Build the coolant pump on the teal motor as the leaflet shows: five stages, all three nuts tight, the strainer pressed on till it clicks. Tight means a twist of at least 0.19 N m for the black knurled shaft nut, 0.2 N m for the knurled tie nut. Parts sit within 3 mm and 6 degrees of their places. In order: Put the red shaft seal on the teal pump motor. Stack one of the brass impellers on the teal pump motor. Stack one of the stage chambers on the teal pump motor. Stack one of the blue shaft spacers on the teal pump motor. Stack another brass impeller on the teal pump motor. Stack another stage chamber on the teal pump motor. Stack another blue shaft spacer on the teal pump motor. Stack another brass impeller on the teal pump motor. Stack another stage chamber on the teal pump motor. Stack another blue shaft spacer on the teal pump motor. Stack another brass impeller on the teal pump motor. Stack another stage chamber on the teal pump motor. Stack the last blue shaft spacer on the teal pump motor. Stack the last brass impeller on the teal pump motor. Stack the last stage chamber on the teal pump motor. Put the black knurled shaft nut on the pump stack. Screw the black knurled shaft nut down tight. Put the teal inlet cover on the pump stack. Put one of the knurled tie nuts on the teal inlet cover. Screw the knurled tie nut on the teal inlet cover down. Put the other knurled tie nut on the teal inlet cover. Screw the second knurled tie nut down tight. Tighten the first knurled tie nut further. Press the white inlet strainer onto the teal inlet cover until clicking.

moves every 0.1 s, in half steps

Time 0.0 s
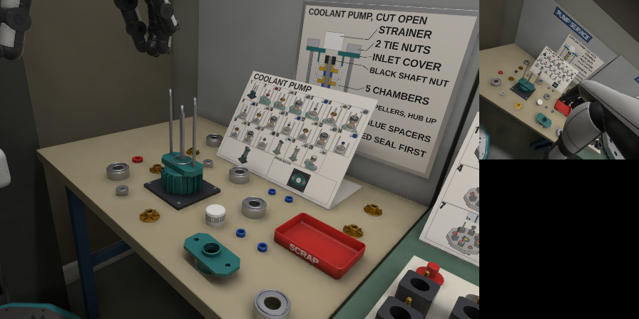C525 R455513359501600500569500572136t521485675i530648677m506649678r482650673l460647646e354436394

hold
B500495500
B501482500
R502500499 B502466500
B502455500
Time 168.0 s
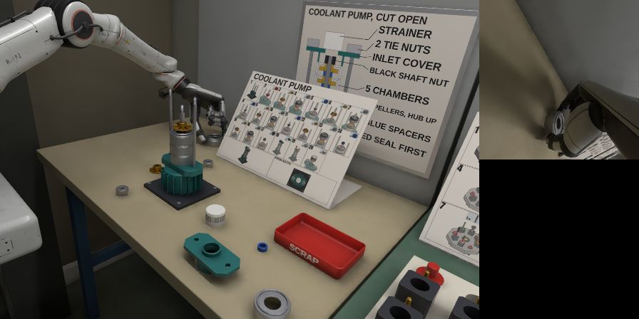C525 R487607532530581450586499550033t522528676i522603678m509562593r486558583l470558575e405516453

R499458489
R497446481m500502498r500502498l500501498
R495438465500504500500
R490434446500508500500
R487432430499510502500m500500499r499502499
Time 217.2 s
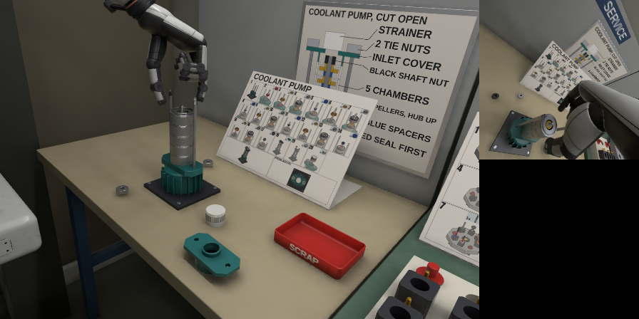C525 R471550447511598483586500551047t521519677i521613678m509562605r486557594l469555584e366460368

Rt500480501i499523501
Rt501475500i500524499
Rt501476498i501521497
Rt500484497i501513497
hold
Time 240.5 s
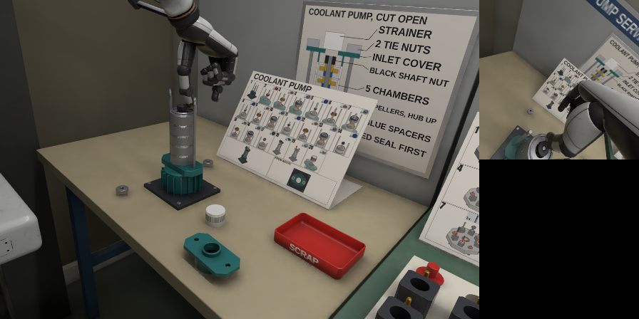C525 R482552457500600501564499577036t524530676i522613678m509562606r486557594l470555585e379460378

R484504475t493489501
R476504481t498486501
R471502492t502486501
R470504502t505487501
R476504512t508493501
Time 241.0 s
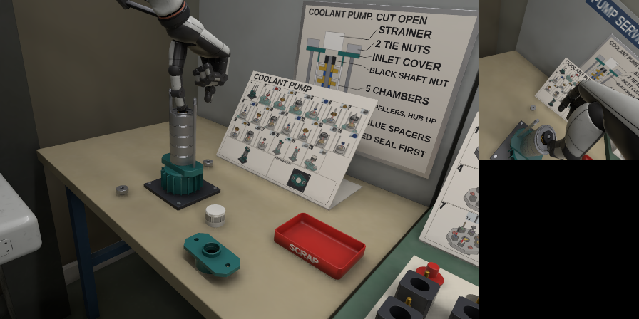C525 R477553453500600501564499577051t515515676i522613678m509562606r486557594l470555585e374460376

R485502519t508498501
R496500524t506503500
R504500524t504505500
R513500520t501507500
R522500512t499508500
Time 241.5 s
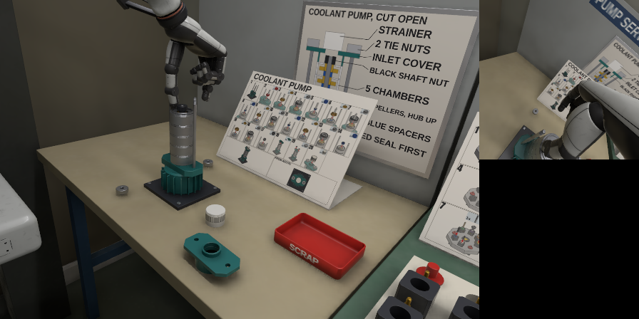C525 R476553459500600500564500577053t526513677i522613678m509562606r486557594l470555585e376460377

R525498500t497508500
R525500490t495509500
R524500481t492506500
R519500474
R512502470t488502500
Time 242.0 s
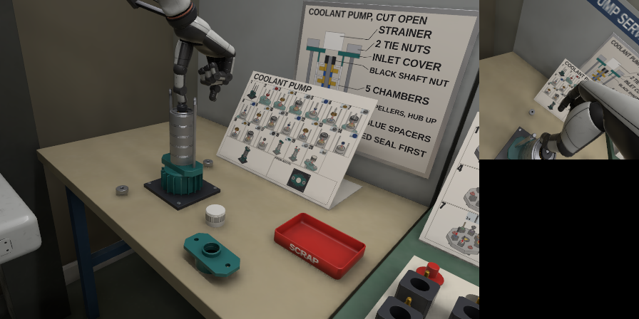C525 R481553458499600501565500576041t536525677i522613678m509562606r486557594l470555585e379460379

R502502468t487497500
R492502469t485491501
R484502473t481486501
R480502480t479479501
R478502488t476472501
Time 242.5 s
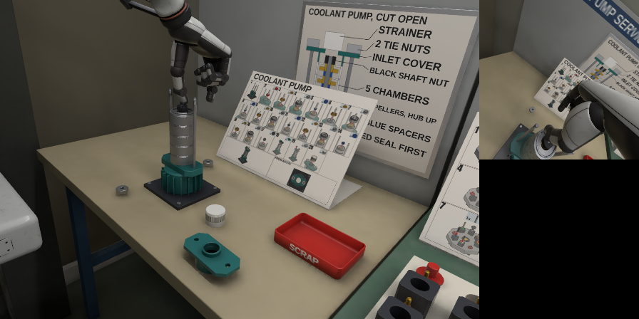C525 R478552455500600502565498576025t534541674i522613678m509562606r486557594l470555585e374460376

R480502499t477466501
R484504506t477462501
R494506509t480459500
R501510511t484459499
R509510505t487460498
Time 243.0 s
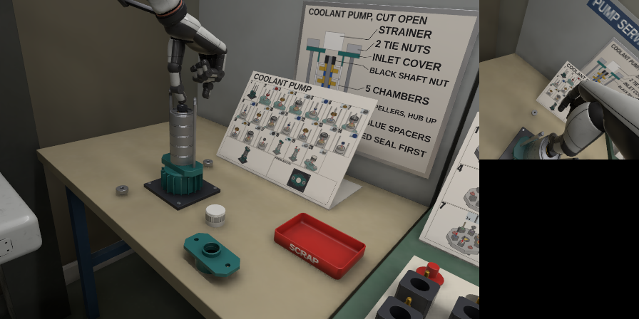C525 R476551460500600501564499576038t518528675i522613678m509562606r486557594l470555585e375459376

R517512498t489463498
R522512489t490466497
R522512481t490470497
R518514470
R514514464t487475496
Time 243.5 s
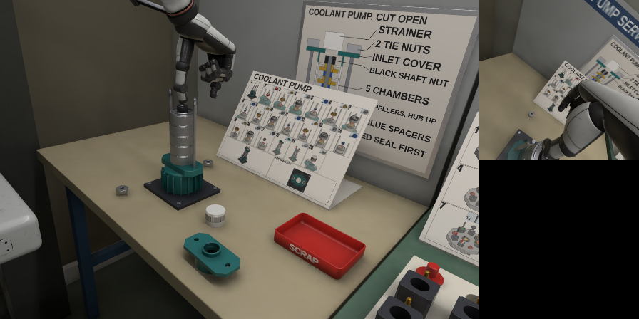C525 R481551461499600501565500576051t528515677i522613678m509562606r486557594l470555585e379460379

R504514460t483478496
R495514455t480480496
R488512460t478481497
R482512466t478480498
R478510473t477481499
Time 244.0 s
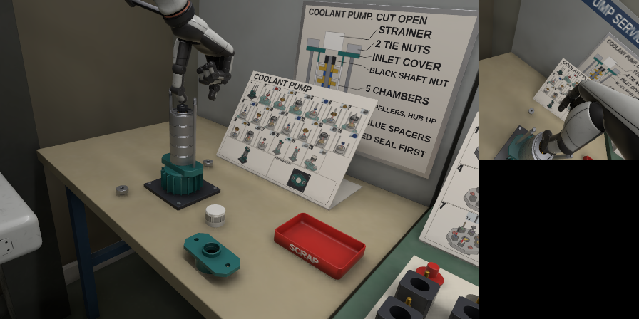C525 R479552456499600502566499575036t534530673i522613678m509562606r486557594l470555585e375460377

R474510481t475478500
R475510485t477476500
R476510489t496497501
R476498475t509508503
R474498458t512509504
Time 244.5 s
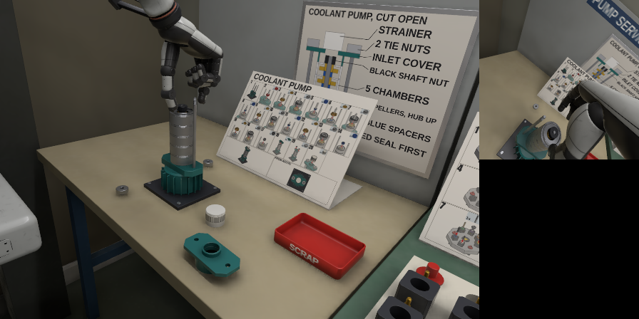C525 R473553451500600501564499577053t513513674i522613678m509562606r486557594l470555585e369460373

R483498469t508507502
R495500488
hold
hold
hold
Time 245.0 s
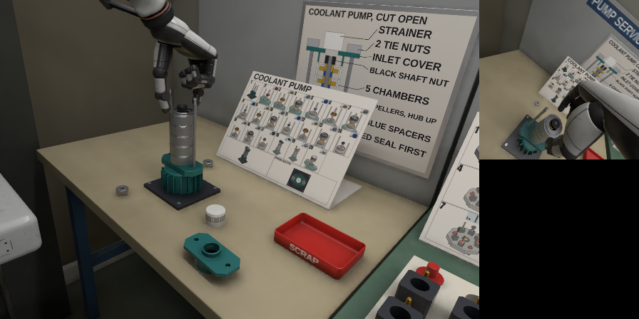C525 R471553447500600501564499577047t521520676i522613678m509562606r486557594l470555585e366460372

hold
R500498500t501502497i500495490
R501496498t501508490i501489480
R499494498t502511480i502490481
Rt501506486i502491490
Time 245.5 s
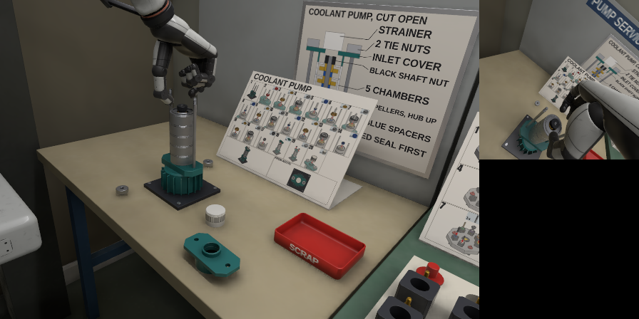C525 R471552447500600501564499577029t523531661i523600657m509562606r486557594l470555585e366460372

R500498500t500502491i501490497
R500502500t501506496i501494500
R500508500t502511497i501495500
R500512500i500496500
R500516500t500506500
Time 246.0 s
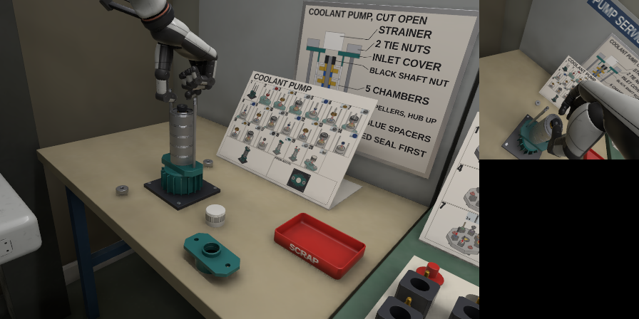C525 R471554447500600501564499577014t525541655i525590657m509562605r486557594l470555585e367460372

R502516501t500501500i500498500
R502512501t500501500
R501508498500498500500t500502500
R501504498500490500500t500501499i500497499m500500499r500500499l500500499
R500500500500478500500t500502500i500499500m499500500r499500500l500500499
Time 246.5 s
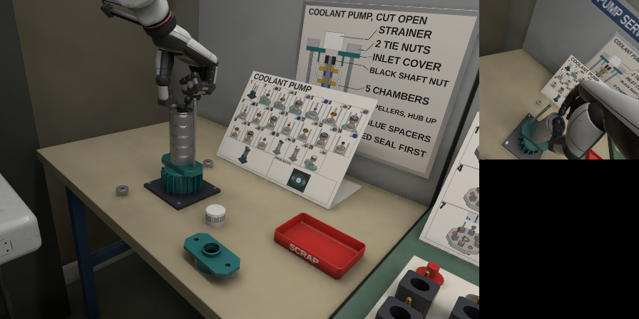C525 R471557447500600500559500581010t524543654i525588656m509562605r486557593l470556584e368460373

R500498500500462500500t500501500r499500500l500500501
R500500500500450500500i500501500m500500501r500500501l500500501
R500500500502442501500
R500500500501434502500
R501500498499424502500
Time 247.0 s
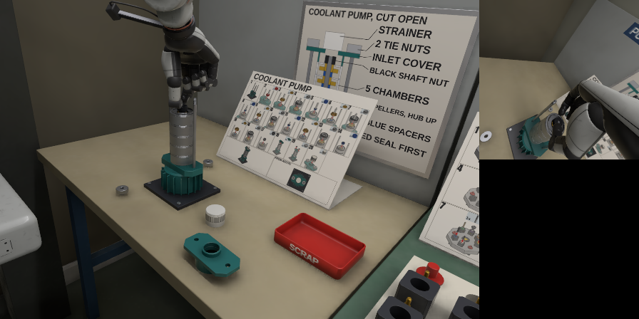C525 R471557448501600501510499600010t524544655i525589656m509562606r486557594l470556585e379460378

R500500500499416502500
R500500500501430504500
R501502498499464504500
hold
hold
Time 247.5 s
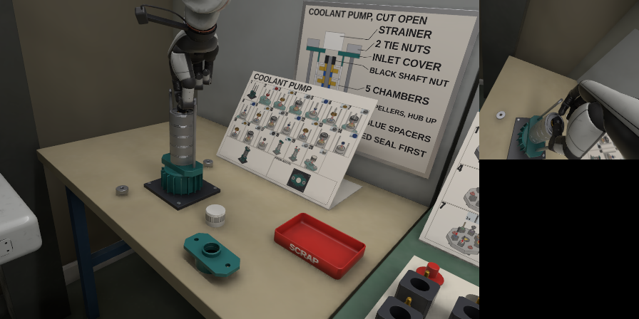C525 R471557448501600501469500595010t524544655i525589656m509562606r486557594l470556585e394462383

R498498499
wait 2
R498500499
hold
R498498499
hold
R498498499
Ri500498500
Ri500495500
hold
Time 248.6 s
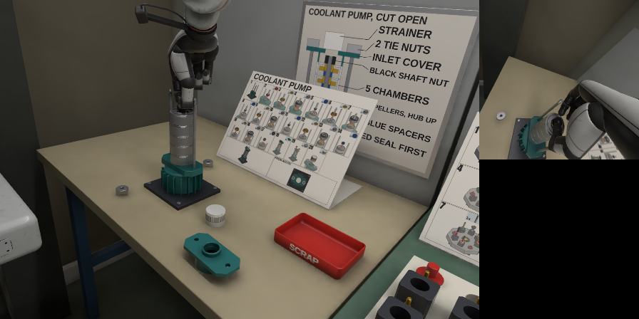C525 R471557448500600500470500595009t524544655i525587657m509562606r486557594l470556585e394462383

Ri501495500
Ri501495500
Ri501495500
Rt500503499i500497499r500500499l501500499
Rt501511496i501491495m500500496r500500496l501500497
Rt502518492i503485491m500499495l501500496
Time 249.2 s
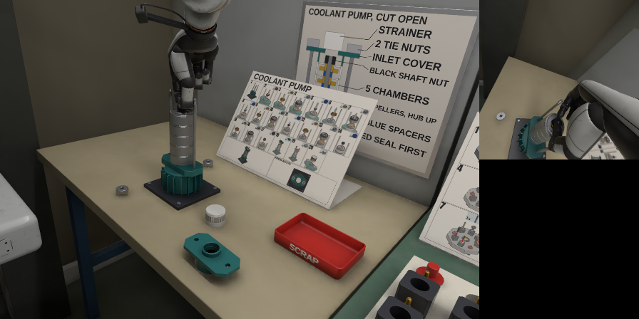C525 R471557448500600500470500595007t524544655i525583657m509562604r486557593l470556584e394462383

Rt503520491i504483489m500500495r500500496l501501496
Rt503522491i504481489m500500495r500500496l501501496
R497500497500510500500m500500495r500500496l501501496
R497502497500522500500m500500496r500501496l500501497
R494504498502534501500m500500496r500501496l500501497
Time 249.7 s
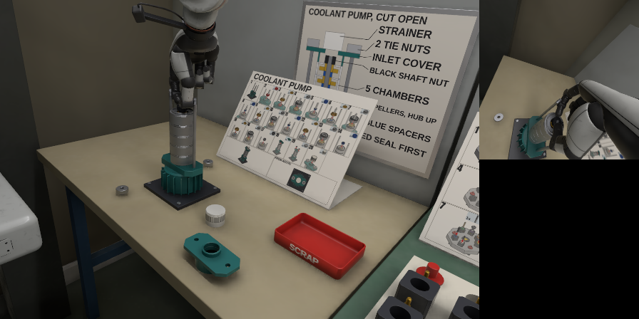C525 R472557448500600500478500598005t523545656i532582658m509561596r486557586l470557577e392461382

R496504499502544501500t505520490m500500496r500501496l500501497
R496504499500550500500m500500496r500501496l500501497
R496504499500552500500
R496504499501552498500t508520490m500502498r499502498l500501498
R496506499501552498500
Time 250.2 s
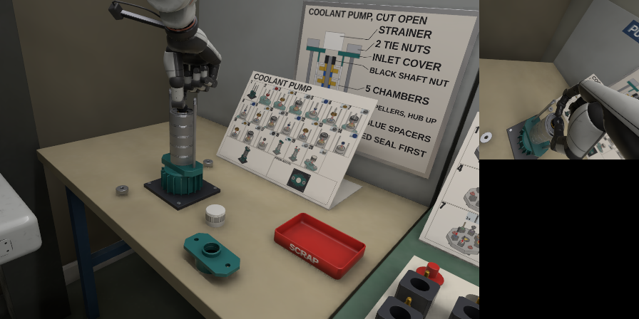C525 R472557448500600501523499597005t521546655i532582657m509562591r486559581l469559573e379460378

R496506499501552498500
R496506499498552499500t509521490i497481488m500501499r500502499
R494506498498550499500
R494508500500548500500
R494508500501544498500
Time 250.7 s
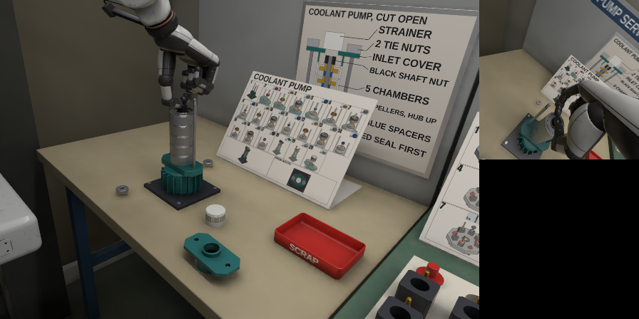C525 R472557447499600501564500577005t520546655i535581657m509564589r486561580l469559572e368460373

R494508500498540499500t512521490i495481489
R496508501498538499500
R501508496498536499500i499481489
R500508494500524500500i504482490
hold
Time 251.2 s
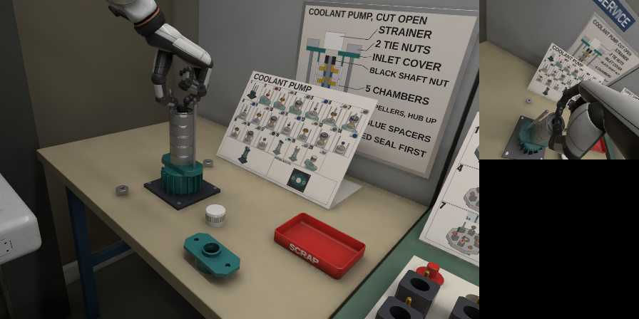C525 R472557447500600501585500553006t525545655i533582657m509564589r486561580l469559572e365460370

Ri497480488
Rt510521490i500480489
Rt509517492i503484491
R499504496500506500500t503507497i502493497
R498500499500510500500t497500500i499501500
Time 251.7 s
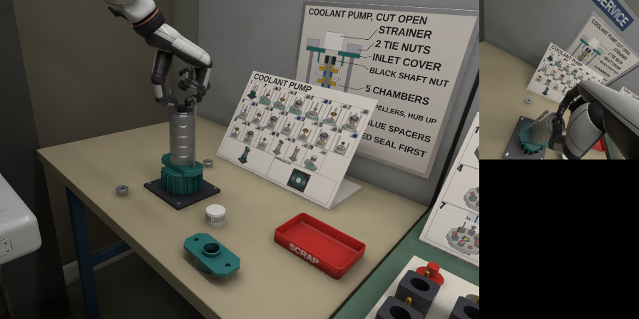C525 R472557447500600501586499552007t525545655i527584658m509564589r486561580l469559572e365460370

R499498498500510500500t498499500i500501500
R499498498500504500500t499498500i500502500
R498500499500494500500t499496500i500503500
R500500500500486500500t500496500i500504500m500500501r500500501l500500501
R500500500500476500500t501500500i499504499m500499507r500500504l500499502
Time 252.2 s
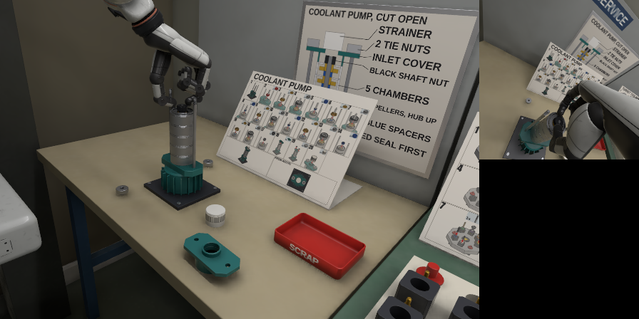C525 R471557447500600501585499553013t522542655i527588658m509564589r486561580l469559572e365460370

R501498498500468500500i498502499m500499508r500499506l501497507
R501498498500466500500m500500508r500498504l501498504
R500498500501464502500t501501499m500499508r500497508l501498507
R500500500501460502500i499500499m500499507l501499506
R502500501502454501500m500499505r500499506l501499505
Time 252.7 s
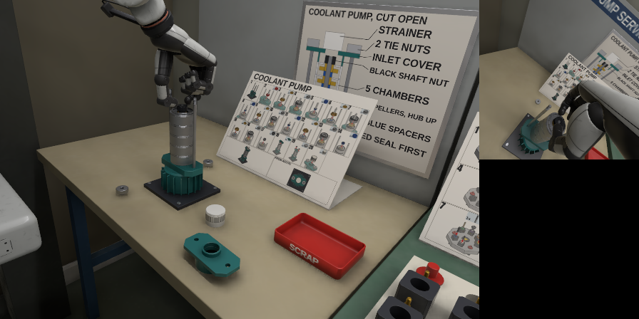C525 R471557447500600500562500578011t524544655i525589657m509562603r486558591l470555582e368460373

R502498501502450501500
R500498500502446501500l500500501
R500500500501438502500i500499500r500500501
R500500500499430502500
R500500500499422502500
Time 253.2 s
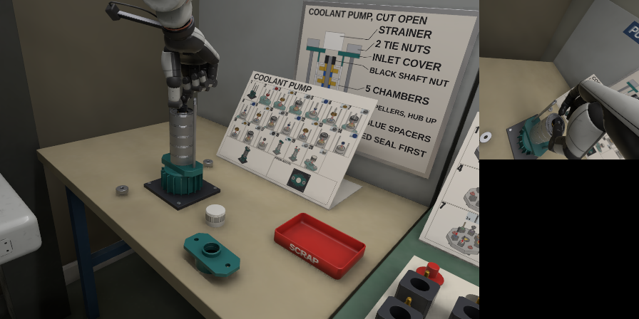C525 R471557448501600500512499599011t524543654i525589656m509562605r486557594l470555584e381460379

R500500500501416502500t500501500
R501500498501442504500
R501500498499478504500
hold
hold
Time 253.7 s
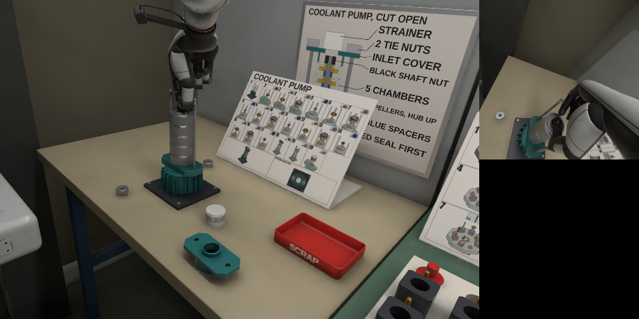C525 R471557448501600501470499595010t524544654i525589656m509562605r486557594l470555584e393462383

R498500499499500502500
Rt500499500i500499500
Ri500495500
hold
Ri501495500
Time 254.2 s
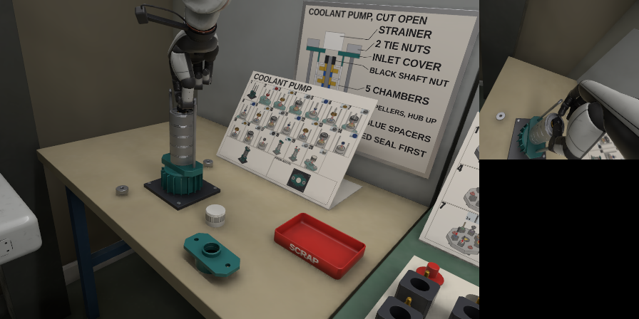C525 R471557448500600501470499595009t524543654i525586657m509562605r486557594l470555584e394462383

Ri501495500
Ri500495500
Ri500495500
Rt501506498i501495497m500500499r500500499l500500499
Rt501514495i502489493m500500496r500500496l501501497
Rt502520492i503483489m500500495l501501496
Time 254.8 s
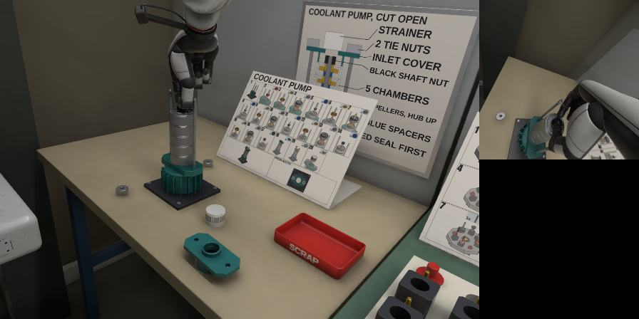C525 R471557448500600501470499595007t524544654i525582657m509562602r486557591l470556582e394462383

Ri504482489m500500495r500500496l501501496
R500502500500508500500t502521492i504481489m500500495r500500496l501501496
R500504500500520500500m500500496r499500496
R499504498500534500500m500500496r499501496l500501497
R501506498500544500500m500500496r500501496l500501497
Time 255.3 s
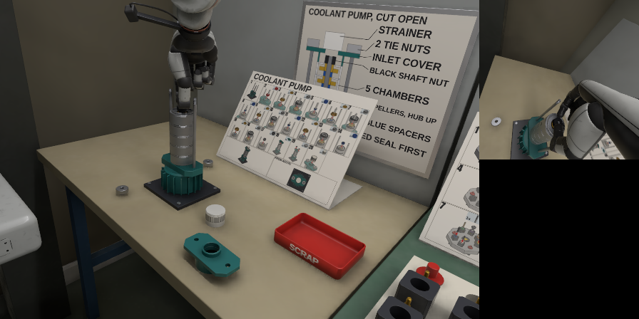C525 R471557448500600500488500599007t521544655i526583657m509562595r486558585l470558576e390461382

R501506498500550500500t505521491m500500496r500501496l500501497
R502506499501552498500t507521491m500501496r500501496l500501497
R503506497501552498500
R505506497501552498500t511521491m500502498r499502498l500501498
R505508495501554498500
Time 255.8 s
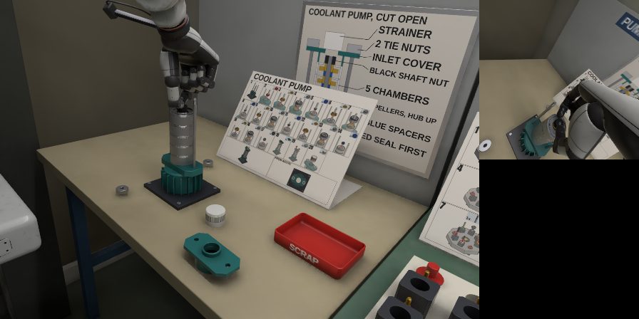C525 R470557448499600501535500594008t516544655i527582657m509564590r486560580l469559572e376460377

R506506493501554498500
R506506493501552498500t513522490i502482491r500501499
R506506491499550498500
R509506490499546498500t509521490
R509506488501542498500
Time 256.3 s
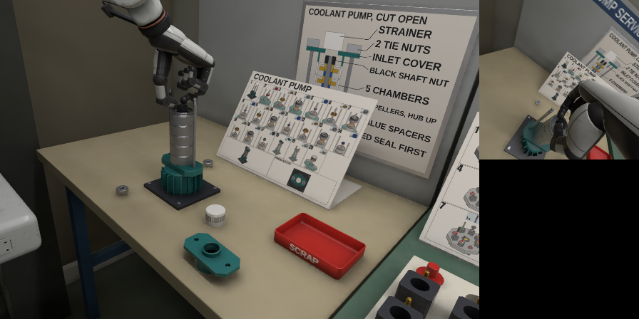C525 R470557449499600501572500569006t521545655i526580655m509564589r486561579l469560572e367460372

R510506486500540500500
R510506484498536499500
R508506484499524498500
R509504482501510498500
hold
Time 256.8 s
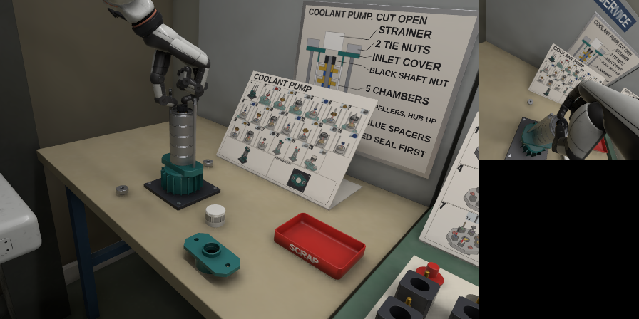C525 R470558450500600501585500552006t518544655i526579655m509564589r486561579l469560572e366460370

hold
R507500481500506500500t509520492i503486493r500501500l500500501
R507498481500510500500t507513494i501494496m500500503r500499505l501498504
R507498481502508501500t507504498i499505500m500499508r500498506l502496506
R509498482502502501500t504499499i497510501m500496512r500498508l501497510
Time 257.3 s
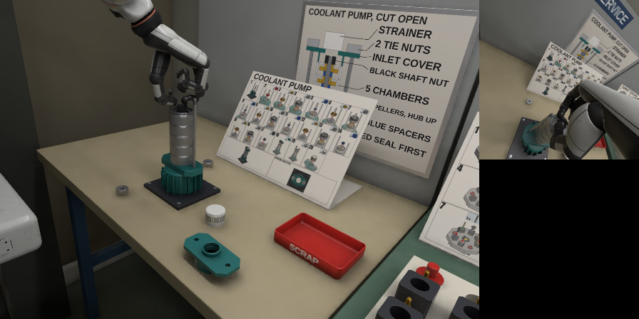C525 R470558450500600501587500549002t524548654i527580654m509563595r486559585l470556577e366460370

R509496482500494500500t501497501i497511502m499498511r500499505
R511494482500486500500i497512503m499500508l500500505
R510496484500476500500i497511503m500500503r500500503l501500502
R512496485502470499500i496512504m500501502
R511496489502466501500i497508503r500500503
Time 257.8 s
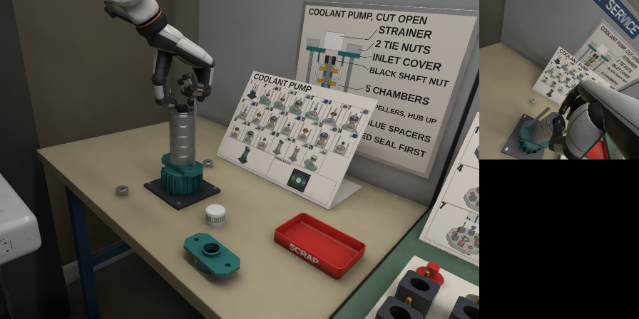C525 R472557447500600500576500565012t524544655i524594658m509562605r486558591l470556584e366460370

R502498499501464502500i500498500
R499498502502458501500i501495499r500499502
R500500500502454501500i501495499
R500500500502450501500r500499501
R500500500501446502500
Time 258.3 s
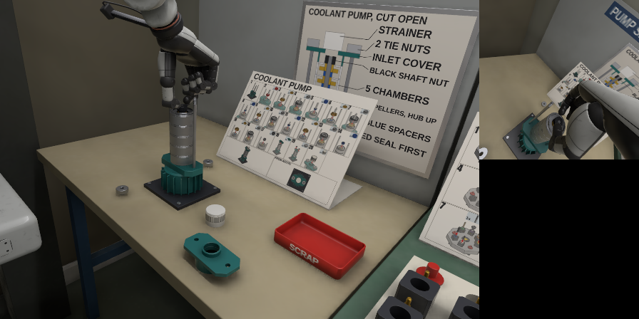C525 R471557448501600500541499591010t524544655i525590657m509562606r486557593l470556584e372460375

R500500500501438502500
R500500500499430502500
R500500500499420502500
R500500500499418502500t500501499
R500502500501446504500
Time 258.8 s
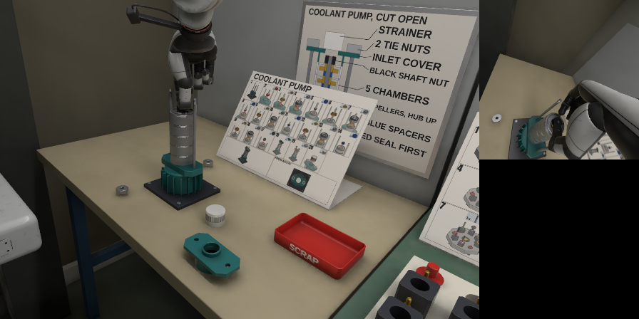C525 R472557448502600501474499596011t524543655i525590657m509562606r486557594l470556584e390461382

hold
hold
R496500499498500501500
hold
Rt501501500
Rt501500500i500497500
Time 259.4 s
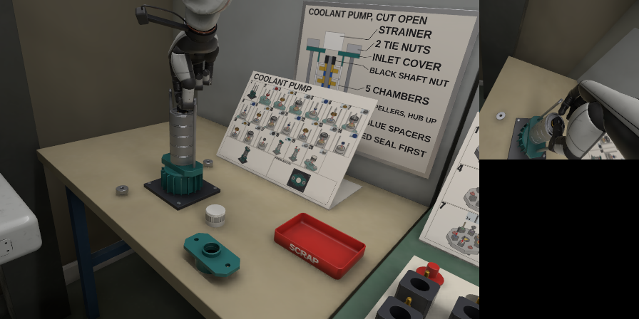C525 R471557448500600501470500595011t524544655i525590657m509562606r486557594l470556584e394462383

Ri501494500
hold
Ri500494499
Ri500494500
Ri500495500
Rt500504499i500497498m500500499
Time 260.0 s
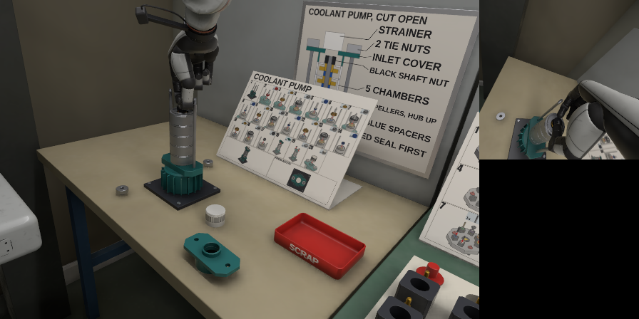C525 R471557448500600501470500595008t524543655i525582658m509562606r486557594l470556584e394462383

Rt501512495i502492494m500500496r500501497l500500498
Rt502518493i503485491m500499495r500500496l501500496
Rt502520491i503482489m500500495r500500496
Rt502521491i504481489m500500495r500500496l501501496
R498500499500510500500t502520492i504482490m500500496r500500496l501501496
